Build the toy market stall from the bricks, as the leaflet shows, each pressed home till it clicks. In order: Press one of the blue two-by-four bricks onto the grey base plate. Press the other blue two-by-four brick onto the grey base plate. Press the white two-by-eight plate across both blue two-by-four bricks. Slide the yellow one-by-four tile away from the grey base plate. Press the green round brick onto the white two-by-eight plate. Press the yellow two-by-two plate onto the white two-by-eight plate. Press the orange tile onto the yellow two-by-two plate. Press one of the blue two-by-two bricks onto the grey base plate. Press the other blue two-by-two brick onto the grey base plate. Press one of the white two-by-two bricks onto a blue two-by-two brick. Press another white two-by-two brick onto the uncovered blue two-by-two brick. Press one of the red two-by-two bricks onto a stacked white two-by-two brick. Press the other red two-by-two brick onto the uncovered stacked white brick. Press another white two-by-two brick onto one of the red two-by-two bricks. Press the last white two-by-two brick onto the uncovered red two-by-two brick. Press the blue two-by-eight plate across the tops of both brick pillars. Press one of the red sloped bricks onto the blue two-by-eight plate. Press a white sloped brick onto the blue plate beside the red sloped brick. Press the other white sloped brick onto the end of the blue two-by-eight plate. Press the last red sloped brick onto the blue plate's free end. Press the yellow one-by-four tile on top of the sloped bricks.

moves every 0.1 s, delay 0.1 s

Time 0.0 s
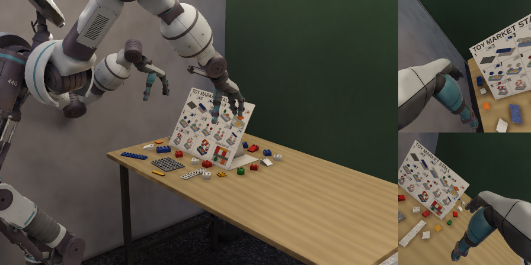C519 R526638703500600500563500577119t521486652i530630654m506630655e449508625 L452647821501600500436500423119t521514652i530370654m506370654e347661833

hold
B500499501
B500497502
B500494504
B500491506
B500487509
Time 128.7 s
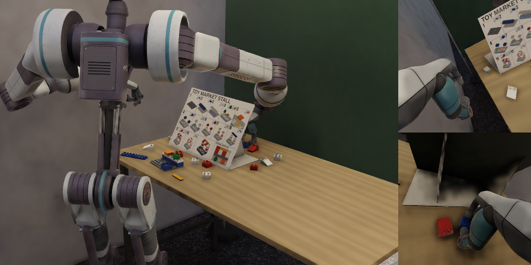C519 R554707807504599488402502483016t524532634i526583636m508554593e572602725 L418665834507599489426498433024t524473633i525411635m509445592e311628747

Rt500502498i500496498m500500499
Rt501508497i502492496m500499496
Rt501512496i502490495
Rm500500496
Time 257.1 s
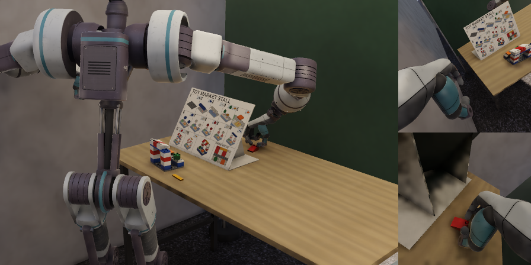C519 R566704798493599489426502567012t524534633i526579635m509554592e593597691 L375648805505599488417498444023t524472633i525412635m508445593e272597715

Rt500501500i500499500m500501500
Rt500504500i501496500
Rt500504501i501496501m500500501
Ri501495500
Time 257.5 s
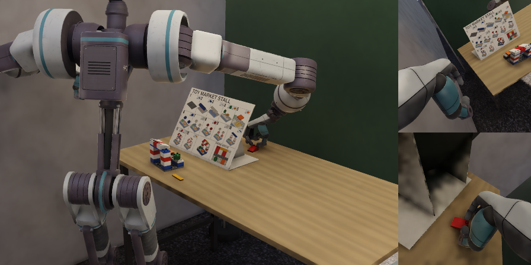C519 R566704798493599489426502567009t524537633i527577635m509555593e593597691 L375648805505599488417498444023t524472633i525412635m508445593e272597715

Rt500501499i500498499m500500499
Rt500504497i500495497m500500496
Rt501508495i501492495
Rt501509496m500500496
Rt501511496i502490496m500500496
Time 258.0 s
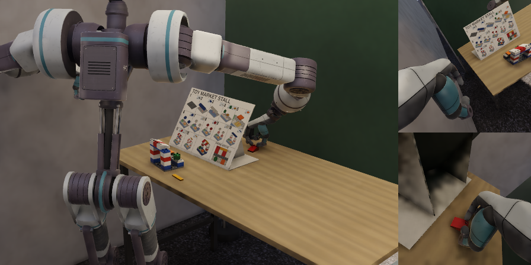C519 R566704798493599489426502567009t524537633i526576635m509555591e593597691 L375648805505599488417498444023t524472633i525412635m508445593e272597715

Rm500500496
Rm500500496
Rm500500496
hold
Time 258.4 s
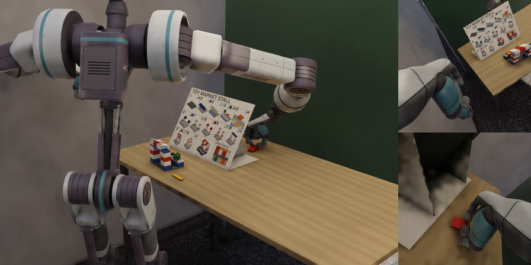C519 R566704798493599489426502567008t524537634i527576636m509555585e593596691 L375648805505599488417498444023t524472633i525412635m508445593e272597715

R500499500m500500496
R500495500500499499500
R500487500500498499500
R499475500500495500500m500501498e504487499
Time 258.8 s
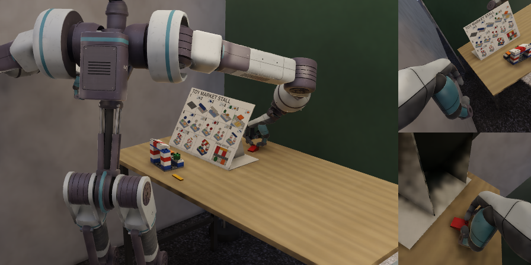C519 R566703798493599489426502567008t524537634i527576636m509555581e593596690 L375648805505599488417498444023t524472633i525412635m508445593e272597715

R499463500500491501500e504484500
R500452501500486500500e504482502
R500445501500482500500e503482504
R499444500499481500500e501483507
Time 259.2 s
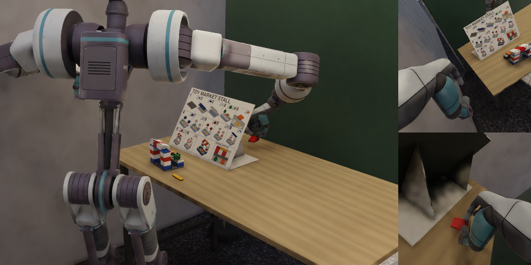C519 R566688798495599489418502557009t524537634i527576636m509556579e595590690 L375648805505599488417498444023t524472633i525412635m508445593e272597715

R499442500499480501500e500483509
R499442500499480501500e499483512
R499443500499480500500e498484513
R498441501499480500500e497483514
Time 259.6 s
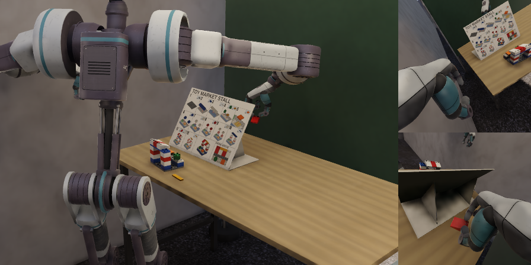C519 R566665798498599489405502531009t524537634i527576636m509556578e595583692 L375648804505599488417498444023t524472633i525412635m508445593e272597715

R495442498498480500500e497483514
R487446493498481500500e498485511
R479450487499481500500e499485506
R469458480499480500500e500487502
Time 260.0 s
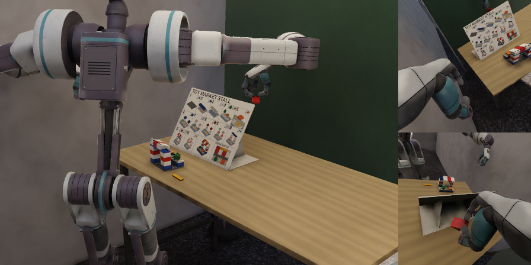C519 R564641797502599488400503504009t524537634i527576636m509556578e595576697 L375648805505599488417498444023t524472633i525412635m508445593e272598715

R461468475499480500500e500491501
R456479471498480500500e500495501
R454483471499480501500e500496501
R452488470499481501500e499498503
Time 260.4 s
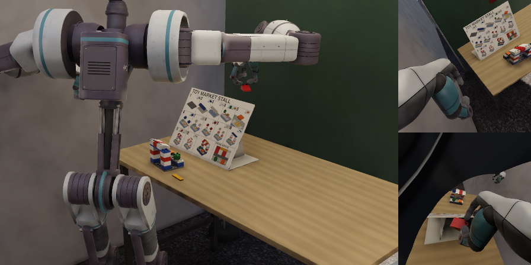C519 R549627787506599490403503475009t524537634i527576636m509556578e595571696 L375648804505599488417498444023t524472633i525412635m508445593e272597715

R452488469498481501500e498498506
R452487469499480501500e496497510
R452489469499480501500e495499512
R451487469499481501500e493498516
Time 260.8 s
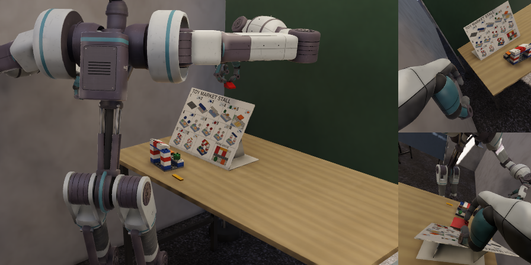C519 R529621774509599491414503449009t524537634i527576636m509556578e595570698 L375648804505599488417498444023t524472633i525412635m508445593e272597715

R451488469498481500500e492498519
R452488469499480500500e490498523
R452488470499480501500e487498526
R452488469499481501500e485498529
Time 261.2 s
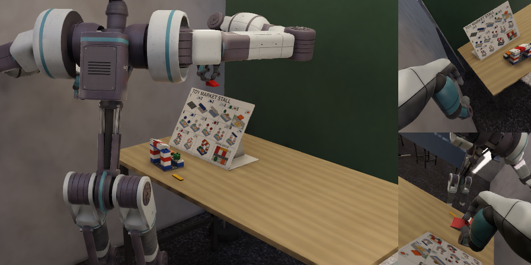C519 R509616762511599494432504427009t524537634i527576636m509556578e591569706 L375648805505599488417498444023t524472633i525412635m508445593e272597715

R452487469499481501500e481497533
R452488469499480501500e477498537
R452487470499480501500e473496540
R451492469499481500500e469497542
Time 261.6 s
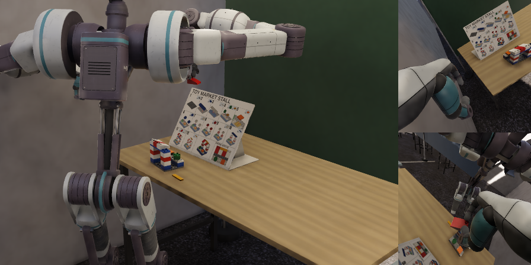C519 R490611749512599498455503411009t524537634i527576636m509556578e584568719 L375648804505599488417498444023t524472633i525412635m508445593e272597715

R452499469499481500500e464501544
R458515472499481501500e463509540
R466533477498481501500e465520535
R479546486499481501500e471528526
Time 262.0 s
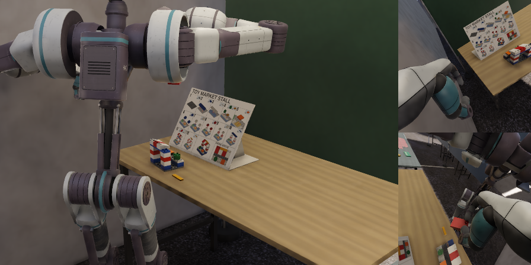C519 R470611736513599501482503402009t524537634i527576636m509556578e570568737 L374648804505599488417498444023t524472633i525412635m508445593e272597715

R491553494499480501500e478532516
R498556498500481501500e484523510
R500556499500481501500e485512510
R500556499500481500500e483505512
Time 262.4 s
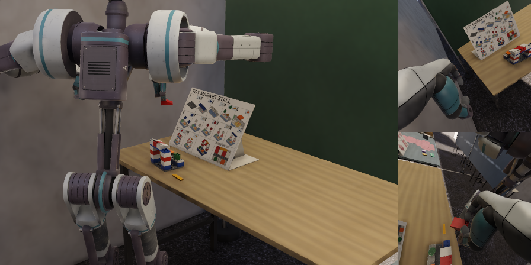C519 R465633733512599503511502401009t524537634i527576636m509556578e560579745 L375648805505599488417498444023t524472633i525412635m508445593e272597715

R499556499501481500500e481506514
R500555500501481500500e482514511
R501555499500481500500e483525507
R501549499501484500500e485525504
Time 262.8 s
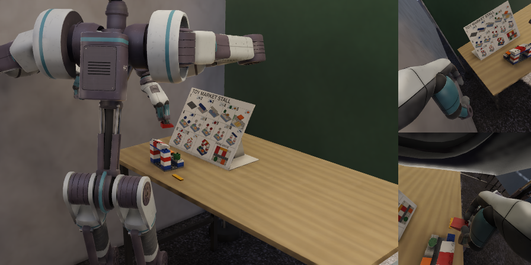C519 R465657733511599506538501407009t524537634i527576636m509556578e552584750 L374648804505599488417498444023t524472633i525412635m508445593e272597715

R501541499501488501500e488521502
R500529499501492501500
R500518500501496500500
hold
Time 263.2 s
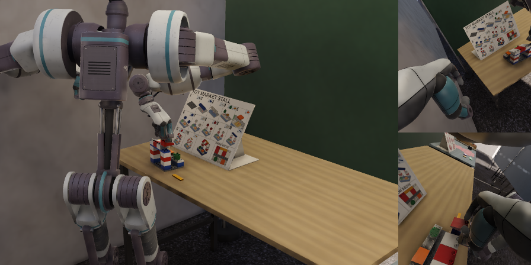C519 R465675732509599508555502416009t524537634i527576636m509556578e547593751 L375648805505599488417498444023t524472633i525412635m508445593e272597715

R500502500500500500500
hold
hold
hold
hold
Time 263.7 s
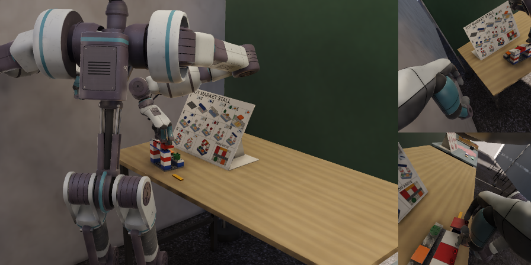C519 R465677733509599509556502417009t524537634i527576636m509556578e547594751 L375648805505599488417498444023t524472633i525412635m508445593e272597715

hold
R500501504499501500500
R500502507
R499503507499501500500
R498504504
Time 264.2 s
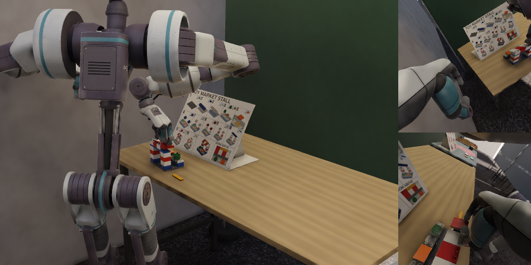C519 R465677734509599508555501416009t524537634i527576636m509556578e547594751 L375648805505599488417498444023t524472633i525412635m508445593e272597715

R498504502
R499503501
R500503500
R500504500
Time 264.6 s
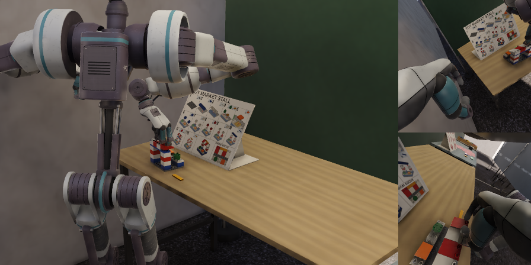C519 R464679735509599507554501416009t524537634i527576636m509556578e546595752 L375648805505599488417498444023t524472633i525412635m508445593e272597715

R500505500
R500505500
hold
hold
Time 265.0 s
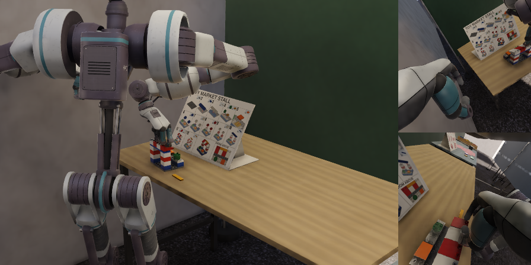C519 R464680735509599507554501416009t524537633i527576636m509556578e546596751 L374648804505599488417498444023t524472633i525412635m508445593e272597715

hold
R500501501
R500500501t502508497i501492496
R500499501t500503499i500497499
Rt500499500i500501500
hold
Rt500498500
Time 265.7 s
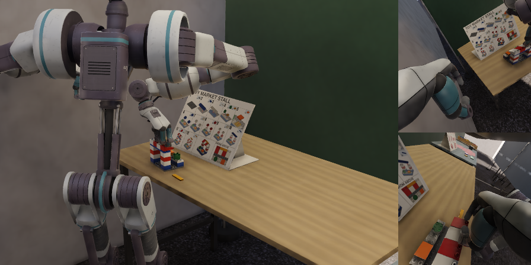C519 R464680735509599507554501416009t524537634i526576636m509556578e546595752 L375648805505599488417498444023t524472633i525412635m508445593e272597715

Rt500497500i500504500m500499504
Rt500498500m500498508
Rt500501500i499503499m500498509
Rt500501500m500500508
Rm500501506
